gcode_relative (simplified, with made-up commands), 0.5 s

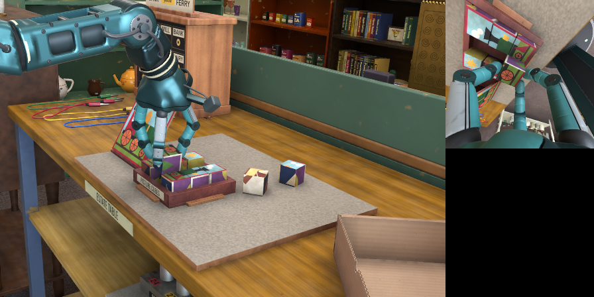R 341 161 91, -6 14 -99, -93 -36 1, 32, tips 0 -44 153, 13 7 153, -12 7 153. Base. Camera 241 -718 406, 23 92 -33, 97 -22 4

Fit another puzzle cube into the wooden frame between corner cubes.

G91 G1 X-1.8 Y2.7 Z-2.8 A-5.6 B-2.3 C0.1 S17.3
